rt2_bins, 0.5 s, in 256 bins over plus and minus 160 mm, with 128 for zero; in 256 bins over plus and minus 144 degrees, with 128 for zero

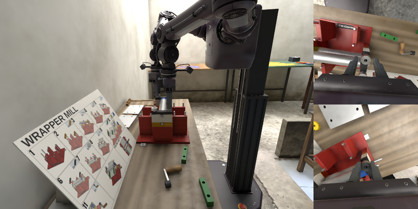R 409 55 178, 0 0 -100, -34 -94 0, 25. L 345 266 189, 0 0 -100, -6 100 0, 42. Base. Camera 338 960 440, 8 -94 -34, -100 -7 -4

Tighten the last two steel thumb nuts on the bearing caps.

0 128 128 128 128 128 128 225 127 128 120 128 128 128 226 128 128 128
